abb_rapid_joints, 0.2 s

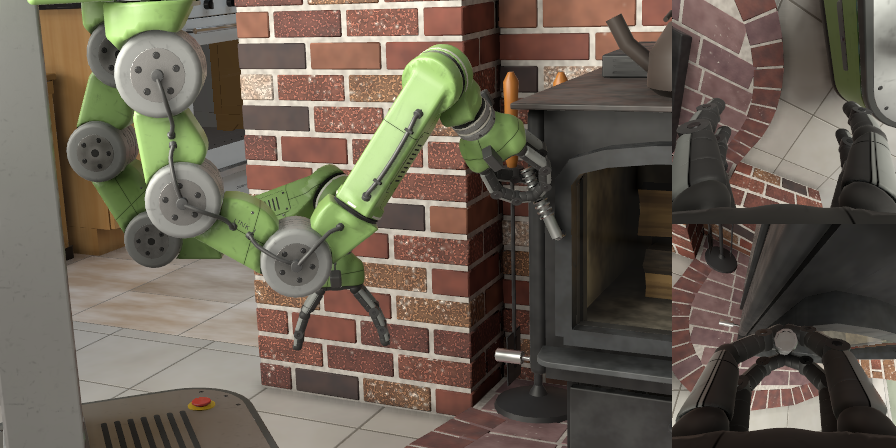R joints 14 6 39 101 157 131 163, 603 -218 650, 67 25 -70, 69 -55 47, 0, tips 19 -5 143, 18 6 144, -18 5 142, -18 -4 141. L joints -21 -20 35 93 131 137 131, 384 70 357, 0 -5 -100, -95 33 -2, 126, tips 18 74 147, 18 -74 147, -18 -74 147, -18 74 147. Torso joints 270. Camera -114 -1678 991, 27 94 -23, 96 -29 -5
T_ROB_R: MoveAbsJ [13.6,6.0,38.5,101.2,157.2,130.7,163.0], vmax, fine, tool0;
T_ROB_R: g_MoveTo 0.0;
T_ROB_R: Set_thumb [19.1,-5.0,142.9];
T_ROB_R: Set_index [18.4,5.7,144.3];
T_ROB_R: Set_middle [-18.4,4.9,141.5];
T_ROB_R: Set_ring [-18.4,-4.1,141.3];
T_ROB_L: MoveAbsJ [-20.8,-19.8,35.0,93.4,131.2,136.8,131.0], vmax, fine, tool0;
T_ROB_L: g_MoveTo 126.1;
T_ROB_L: Set_thumb [18.4,74.0,146.6];
T_ROB_L: Set_index [18.4,-74.1,146.5];
T_ROB_L: Set_middle [-18.4,-74.1,146.5];
T_ROB_L: Set_ring [-18.4,74.1,146.5];
Set_torso [270.2];

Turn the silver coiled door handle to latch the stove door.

T_ROB_R: MoveAbsJ [17.7,12.1,38.4,93.5,160.0,137.2,164.5], vmax, fine, tool0;
T_ROB_R: Set_thumb [18.0,21.6,124.1];
T_ROB_R: Set_index [18.4,-32.6,113.0];
T_ROB_R: Set_middle [-18.4,-31.1,114.3];
T_ROB_R: Set_ring [-18.4,32.1,114.1];
T_ROB_L: MoveAbsJ [-20.9,-19.8,35.0,93.4,131.2,136.9,131.0], vmax, fine, tool0;
